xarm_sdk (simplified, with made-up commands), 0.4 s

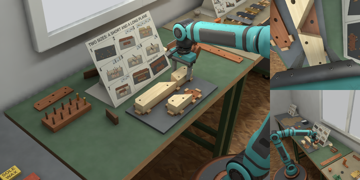R 388 -280 901, 0 0 -100, 87 -50 0, 67. Base. Camera 340 978 1730, 17 -79 -60, -98 -20 -1
arm.set_servo_cartesian([387.8, -279.6, 901.0, -179.9, 0.1, 60.0])
arm.set_gripper_position(521)
base.move(0.0, 0.0, 0.0)

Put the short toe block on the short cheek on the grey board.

arm.set_servo_cartesian([385.7, -295.7, 941.1, -179.8, 0.0, 60.0])
base.move(-0.1, 0.0, 0.0)
